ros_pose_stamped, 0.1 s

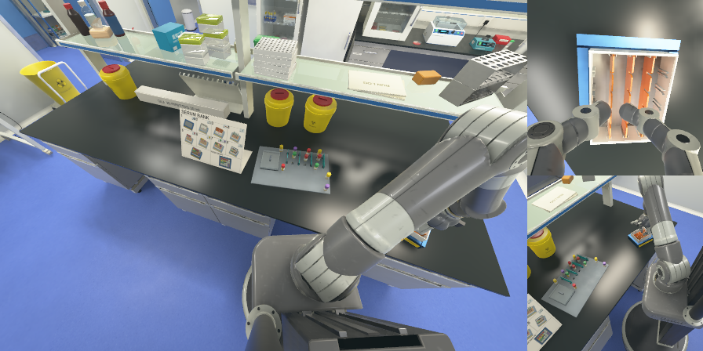R 247 -555 109, 9 -8 -99, 72 -68 12, 9, tips 0 -17 176, 30 124 157, 0 15 178, -30 124 157. Base. Camera 11 153 892, 55 -2 -83, -4 -100 0
pose: {position: {x: 0.2473, y: -0.5549, z: 0.1092}, orientation: {x: 0.916, y: 0.395, z: 0.027, w: 0.056}}
gripper: {position: 0.0089}
thumb: {thumb_x: 0.0000, thumb_y: -0.0172, thumb_z: 0.1756}
index: {index_x: 0.0303, index_y: 0.1245, index_z: 0.1570}
middle: {middle_x: 0.0000, middle_y: 0.0150, middle_z: 0.1782}
ring: {ring_x: -0.0303, ring_y: 0.1245, ring_z: 0.1572}
base: {forward: 0.0000, left: 0.0000, turn_left: 0.000}

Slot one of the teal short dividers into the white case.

pose: {position: {x: 0.2772, y: -0.5323, z: 0.1201}, orientation: {x: 0.931, y: 0.359, z: 0.025, w: 0.057}}
gripper: {position: 0.0123}
thumb: {thumb_x: 0.0000, thumb_y: -0.0190, thumb_z: 0.1756}
index: {index_x: 0.0303, index_y: 0.1236, index_z: 0.1571}
middle: {middle_x: 0.0000, middle_y: 0.0167, middle_z: 0.1782}
ring: {ring_x: -0.0303, ring_y: 0.1244, ring_z: 0.1573}
